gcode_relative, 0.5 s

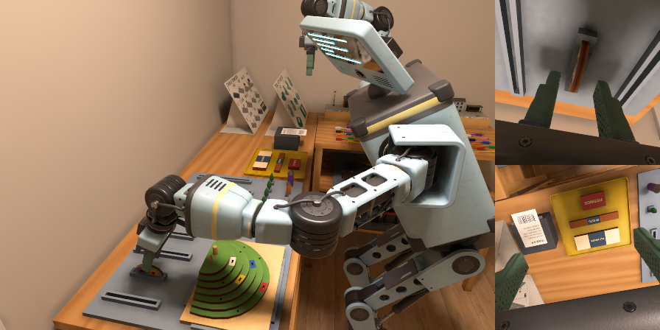R 352 -251 395, 0 0 -100, 0 100 0, 110. L 668 487 72, 34 0 -94, 0 100 0, 36. Base. Camera 288 1016 635, 21 -86 -46, -97 -23 -2

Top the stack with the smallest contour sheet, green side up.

T2 G91 G1 X4.7 Y0.8 Z-10.6
